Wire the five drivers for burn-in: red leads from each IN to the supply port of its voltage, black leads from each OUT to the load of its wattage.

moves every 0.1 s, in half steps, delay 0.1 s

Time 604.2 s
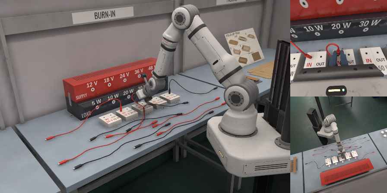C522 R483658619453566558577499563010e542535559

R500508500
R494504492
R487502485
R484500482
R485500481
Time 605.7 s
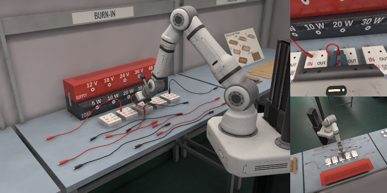C522 R482660618453566558577499563010e540536559

R500504500
R500508500
R500512500
R501516499
R501520499
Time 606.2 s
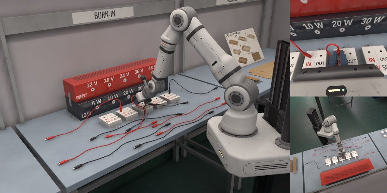C522 R482661618453566559578499563011e539537560

R501522499
R501522499
hold
R501510499
R501506499
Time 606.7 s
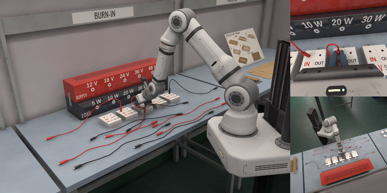C522 R482662618452565559578499563011e538539561

R501502499
R501498499
R501496499
hold
hold
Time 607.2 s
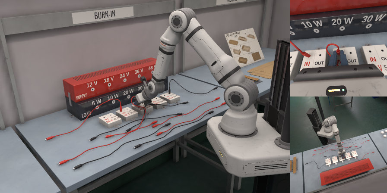C522 R482662618453566558577499563011e539538561

R501500499
R501504499500500500512
hold
R501502499
hold
R500498500
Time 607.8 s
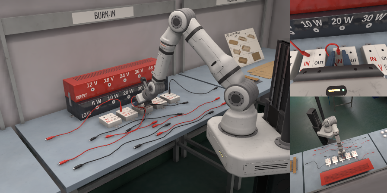C522 R482663618453566558577499563023e538538561

hold
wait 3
R504494496
R509486487
R523466469
R531444452497504503500
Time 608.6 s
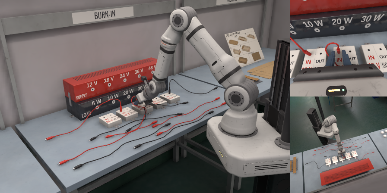C522 R484661616453566558577499563023e540537560

R526422440485512510500
R510412430471520520500
R474422425458524524500
R442440422451526526500
R426464421446526523500
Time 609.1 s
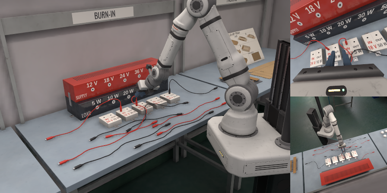C522 R484640598451572550584525547023e554521543

R426480421441524519500
R429490423438526517500
R431496425437526512500
R431498425437526507500
R431496425436526504500
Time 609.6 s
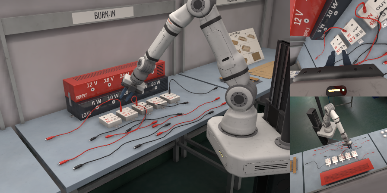C522 R466637577448583519585553502023e554520538

R431502425435524502500
R431506425435524500500
R429516426436522495500
R432528426436522493500
R444556437437522485500
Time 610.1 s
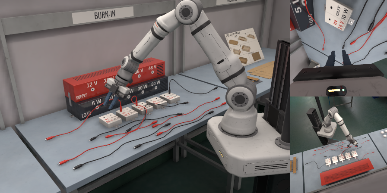C522 R447639557450584481580538454023e542526540

R457580455440520480500
R472582471451518482500
R484570485466514487500
R494542492483506492500
R497522497494502497500
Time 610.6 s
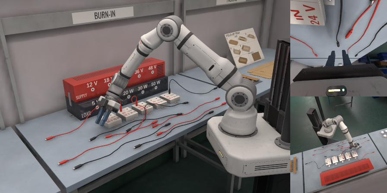C522 R439657547456577454574501433023e524544548

R499508499
R501506499
hold
hold
hold
